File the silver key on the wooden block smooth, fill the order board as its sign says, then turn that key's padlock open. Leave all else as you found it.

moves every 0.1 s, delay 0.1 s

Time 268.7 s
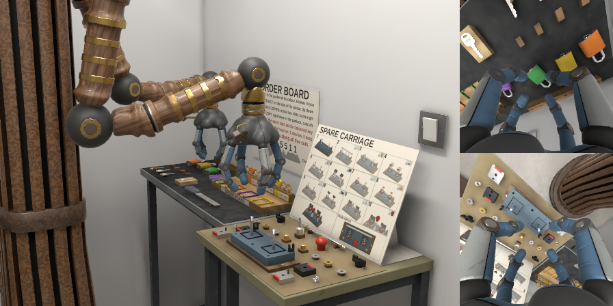C513 R514603609500600500462500592078t500451679i549500679m500548679r452500679e417560582 L482629803500600500433500574059t500540679i539500679m500461679r460500679e413555725

L499505499
L499512499
L500520500
L500525500
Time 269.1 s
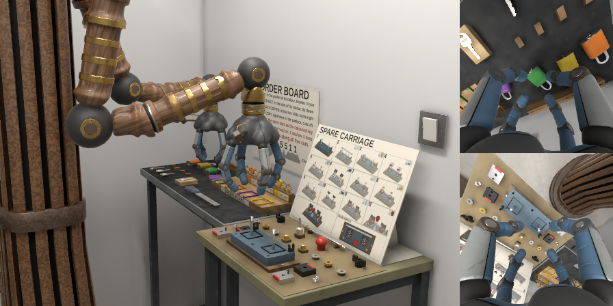C513 R514603609500600500462500592078t500451679i549500679m500548679r452500679e417560582 L482633803500600500433500574059t500540679i539500679m500461679r460500679e413555725

L499525499
L499520499
L499513499
L499507499
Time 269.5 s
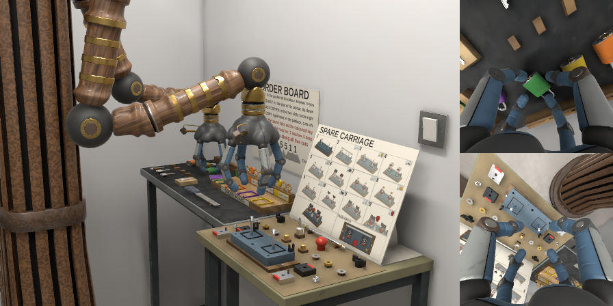C513 R515603609500600500462500592078t500451679i549500679m500548679r452500679e417560582 L482644804500600500433500574059t500540679i539500679m500461679r460501679e415555726

hold
L499500499500501500500
Lt500497500i497500500m500503500r501499501
Lt500495500i495500500m500505500r504499501
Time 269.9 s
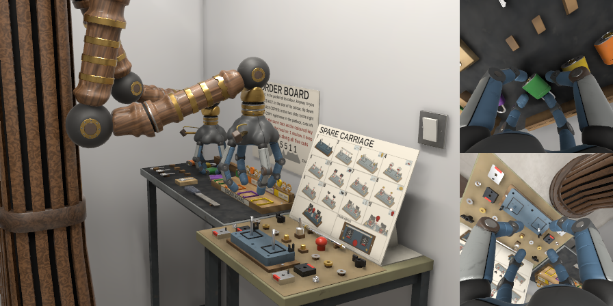C513 R514603609500600500462500592078t500451679i549500679m500548679r452500679e417560582 L482644804500600500434500575058t500539679i539500679m500461679r461501678e415555726

Lt500495500m500505500
Lt500495500i495500500m500505500r505500500
Lt500495500i495500500m500505500r506500500
Lt500495500i499500500m500505500r506500500
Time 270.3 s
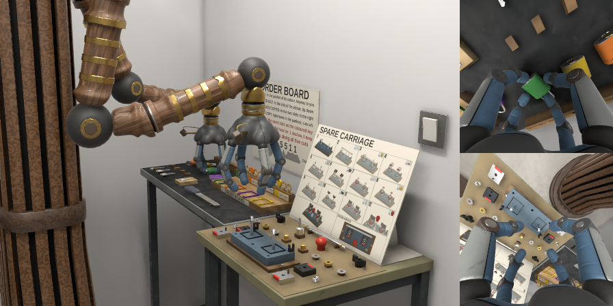C513 R515603609500600500462500592078t500451679i549500679m500548679r452500679e417560582 L482644804500600500434500575046t500533679i534500679m500467679r464501679e414555726

Lt500495500m500506500r506499500
Lt500501500m500506500r507499499
Lt500501500m500502500r508500499
Lm500500499r508500498
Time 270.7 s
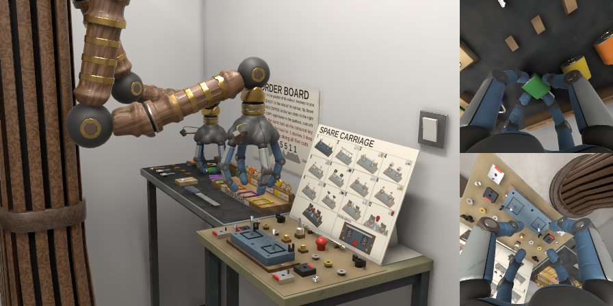C513 R514603609500600500462500592078t500451679i549500679m500548679r452500679e417560582 L482644804500600500434500575041t500532679i535500679m500471680r468500680e415555726

Lm500500499r508499499
Lt500494498i492500497m500509496r509499496
L499500498t500487494i481500492m500520491r519499490
Lt500480490i471500485m500530484r529499483
Lt500480489i470499484m500530483r530499482
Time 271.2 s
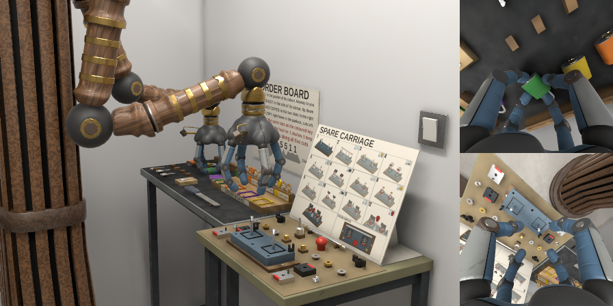C513 R514603609500600500462500592078t500451679i549500679m500548679r452500679e417560582 L482644804500600500434500575038t500530679i533501679m500473678r471501679e415555726

hold
hold
L499496499t500481490r529500484
L500492499
L501485497
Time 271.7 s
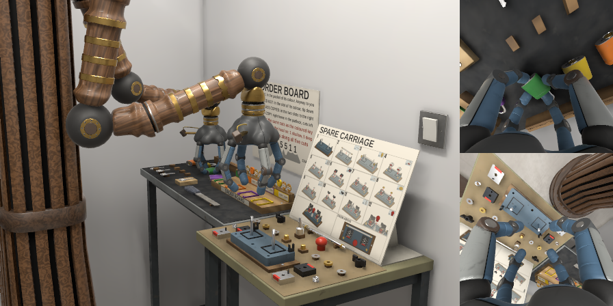C513 R514603609500600500462500592078t500451679i549500679m500548679r452500679e417560582 L482644803500600500434500575037t500530678i533500678m500473678r472501679e414555726

L501480493501501500500
L503475484501502500500
L506472475500503500500
L509473466500505499500
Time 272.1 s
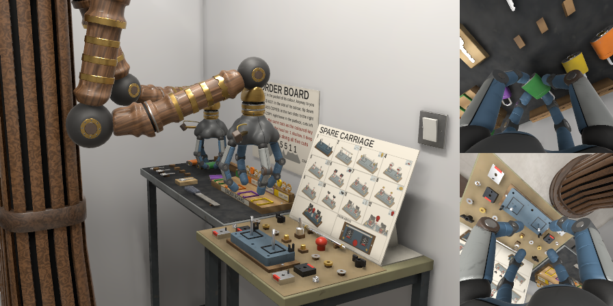C513 R514603609500600500462500592078t500451679i549500679m500548679r452500679e417560582 L483635799500600501435500576037t500530678i533500678m500473678r472501679e411557721

L511478458500506499500
L512485453500506500500
L512492451500507500500
L512499450500507500500
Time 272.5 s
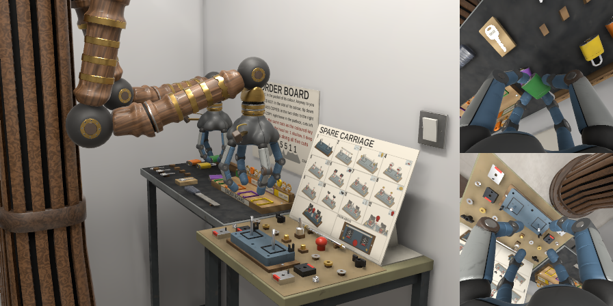C513 R514603609500600500462500592078t500451679i549500679m500548679r452500679e417560582 L487627783501600502441499581037t500530678i533500678m500473678r472501679e407559714

L512504451499507500500
L512507455499507499500
L510509461500506499500
L506507471
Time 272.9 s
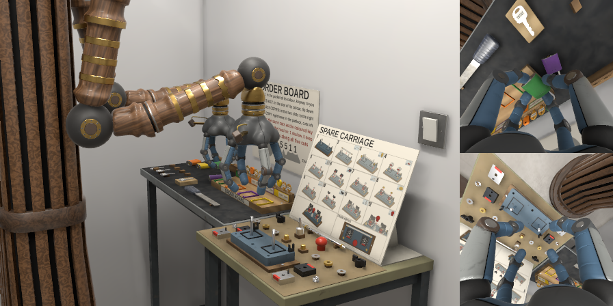C513 R515603609500600500462500592078t500451679i549500679m500548679r452500679e418560582 L494629760502600502451499587037t500530678i533500678m500473678r472501679e402561705

L504504481500502499500
L501501492
L499500497499501500500
L499499500
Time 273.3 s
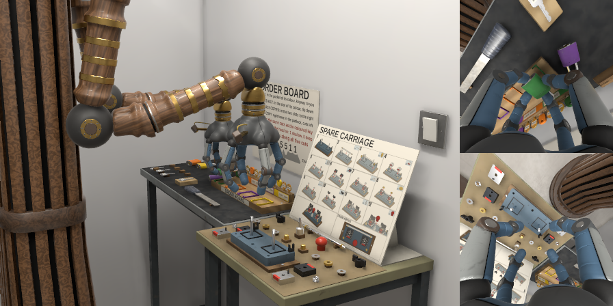C513 R515603609500600500462500592078t500451679i549500679m500548679r452500679e418560582 L495631753502600502453499588037t500530678i533500678m500473678r472501679e401562704

hold
hold
hold
L499504499
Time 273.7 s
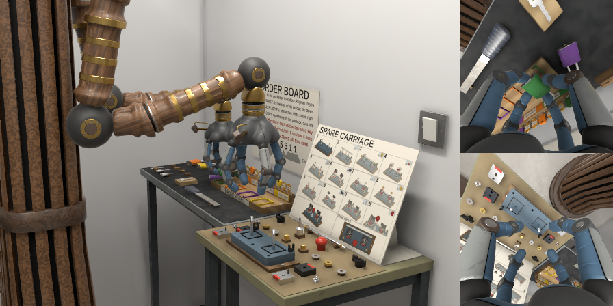C513 R515603609500600500462500592078t500451679i549500679m500548679r452500679e417560582 L495632753502600501454500589037t500530678i533500678m500473678r472501679e401562704

L499510500501500499500
L500513500
L500512500
L500508500
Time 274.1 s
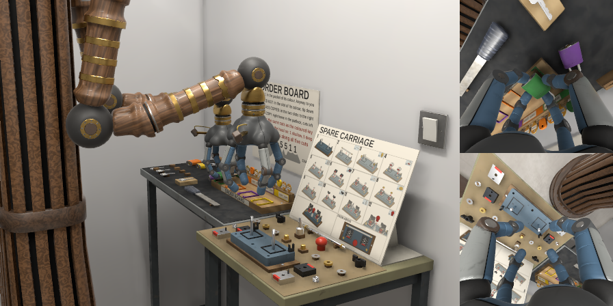C513 R515603609500600500462500592078t500451679i549500679m500548679r452500679e417560582 L495636754503600502454499589037t500530678i533500678m500473678r472501679e401562704

L499504499i471500484m499530483r528499484
L499501499
hold
hold
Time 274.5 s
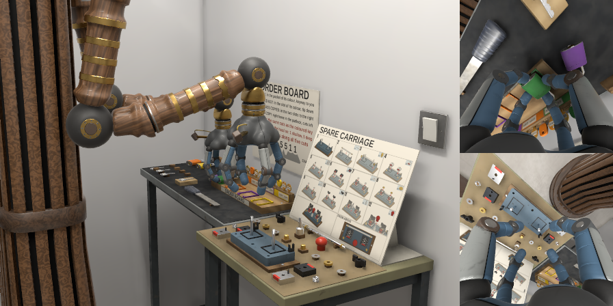C513 R515603609500600500462500592078t500451679i549500679m500548679r452500679e417560582 L496639754503600502454499589037t500530678i533500678m500473678r472501679e401562704

hold
L499499500t500490495i485500493m500516492r515500493
Lt500501500i499500500m500501500r501500500
Li501500500m500499500r499500500
Lt500501500i501500500m500498500r499500500
Lt500501499i502500499m500498499r498500499
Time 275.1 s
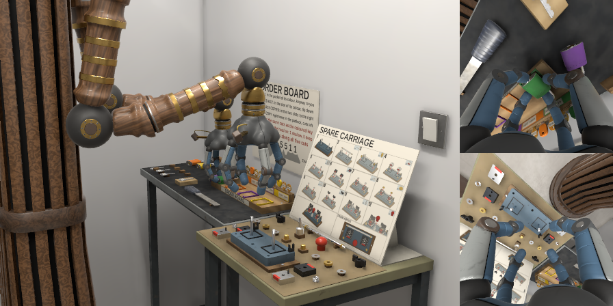C513 R515603609500600500462500592078t500451679i549500679m500548679r452500679e417560582 L496639754503600502454499589041t500532679i535500679m500471679r470501680e401562704

Lt500502499i502500499m500498499r498500499
Lt500506500i506500500m500492500r492499499
Li505500501r491499500
Lt500503501i502500501r491499500
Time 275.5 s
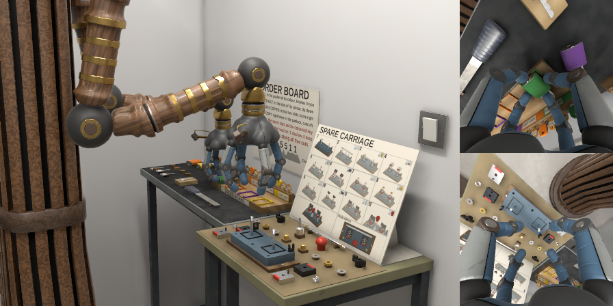C513 R515603609500600500462500592078t500451679i549500679m500548679r452500679e418560582 L496638754503600502454499589052t500537678i539500678m500465679r464501678e401562704

Li499500500r493499500
hold
hold
L499496499r498498501
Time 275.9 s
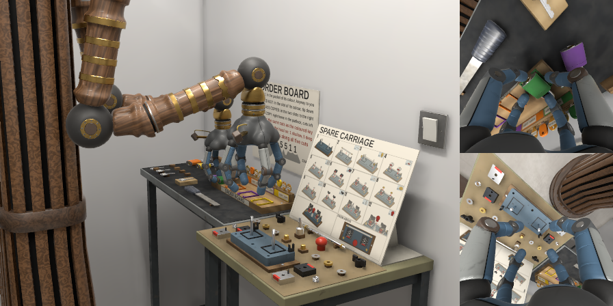C513 R515603609500600500462500592078t500451679i549500679m500548679r452500679e418560582 L495639754503600502454499589055t500537679i539500679m500462679r460501678e401562704

L499493500
L498489503r501499501
L496487507r503501500
L492487515r504501500
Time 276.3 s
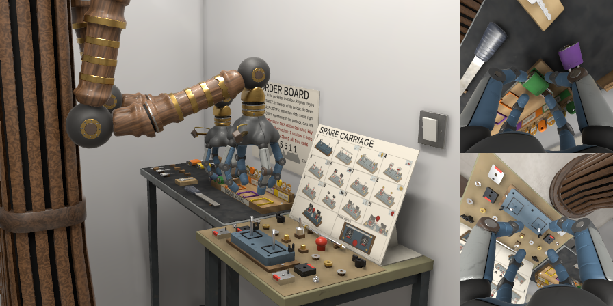C513 R515603609500600500462500592078t500451679i549500679m500548679r452500679e418560582 L495634755503600502454499589055t500537679i539500679m500462679r459499679e401562704

L488487524499501501500t500504500i502500500m500497500r499501500
L484490534499502501500t500509500i508500500m500491500r493500500
L482493539499503501500t500512500i512500500m500488500r489500500
L482495538499502502500
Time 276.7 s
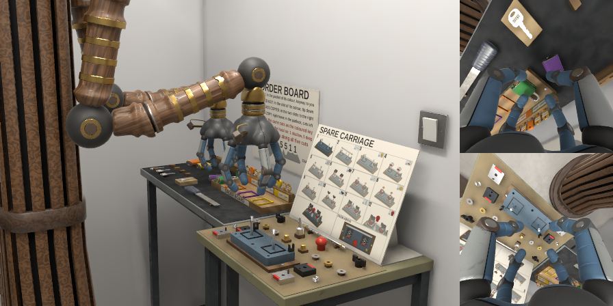C513 R515603609500600500462500592078t500451679i549500679m500548679r452500679e418560582 L490631767502600501456500590066t500543679i542500679m500458679r457500679e402561706

L485495532500501502500t500505500
L489496523500501501500
L492497514r499500500
hold
